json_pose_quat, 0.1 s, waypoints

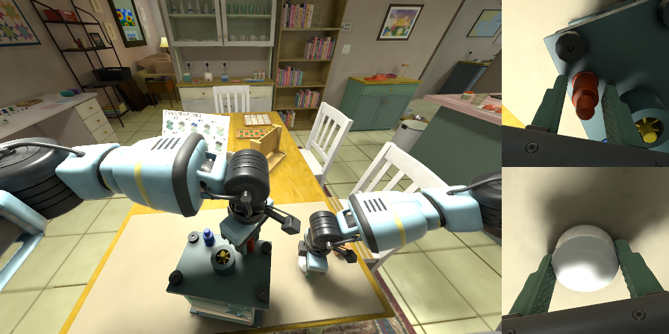R 386 -215 26, 0 0 -100, -97 26 0, 59. L 371 -20 231, 0 0 -100, -71 71 0, 35. Base. Camera 172 -8 619, 78 -7 -62, -9 -100 0
{"right": {"position": [0.386, -0.215, 0.026], "rotation": [0.001, 0.610, -0.792, 0.002], "gripper": 0.059}, "left": {"position": [0.371, -0.020, 0.231], "rotation": [0.001, -0.382, 0.924, -0.001], "gripper": 0.035}, "base": [0.000, 0.000, 0.000]}

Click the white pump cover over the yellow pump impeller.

{"right": {"position": [0.386, -0.215, 0.046], "rotation": [-0.001, 0.608, -0.794, -0.002], "gripper": 0.049}, "left": {"position": [0.371, -0.020, 0.246], "rotation": [-0.002, -0.382, 0.924, -0.001]}}
